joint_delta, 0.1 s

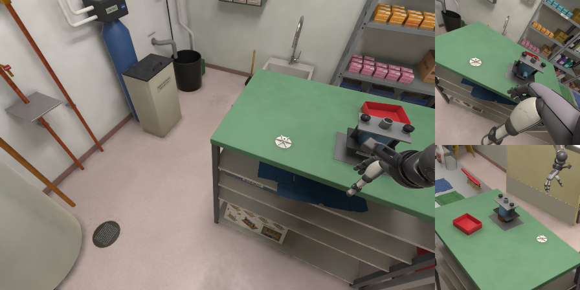R joints 125 75 63 121 -98 -69 76, 467 -208 194, -8 35 -94, 90 -37 -21, 81, tips 13 -10 103, 18 89 104, 3 90 105, -11 90 102. Torso joints 826. Base. Head 17 49. Camera 125 20 616, 63 19 -75, 29 -96 0

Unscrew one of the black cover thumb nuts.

R450508596488420357520500
